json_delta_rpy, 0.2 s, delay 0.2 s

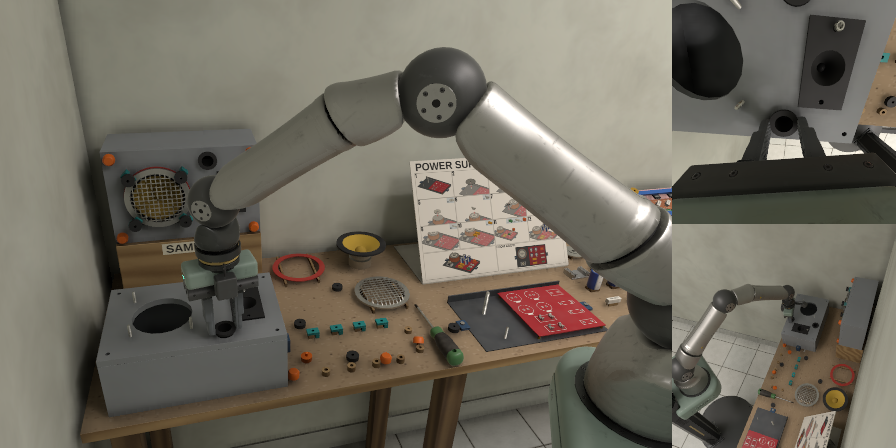R 662 10 140, 0 0 -100, -73 -69 0, 34. Base. Camera 295 597 670, 26 -85 -45, -95 -31 4

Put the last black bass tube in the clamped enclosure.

{"arm": {"position": {"x": -0.4, "y": -0.1, "z": -10.7}, "grip": 0.18}}
